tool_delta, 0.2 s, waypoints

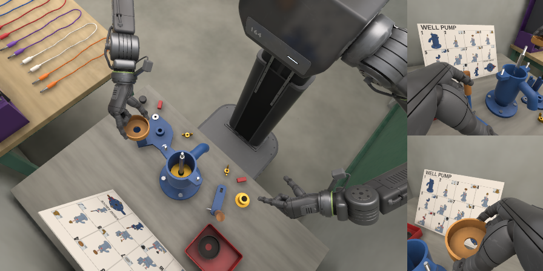R -120 676 301, 46 76 -46, -63 -8 -77, 44, tips 14 3 105, 13 80 106, 5 38 52, -8 35 47, -18 35 43. L 254 696 141, -44 67 60, 80 0 59, 57, tips 13 8 104, 13 -86 105, 6 -37 62, -8 -34 55, -17 -33 50. Base. Camera 962, 9 92 38, 100 -9 0

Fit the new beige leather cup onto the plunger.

R546484520509495500485t501514500i501487501m500500500r500499501l500500500 L500500500500500500499t500500500i500500500m500500499l500500500 B500500500
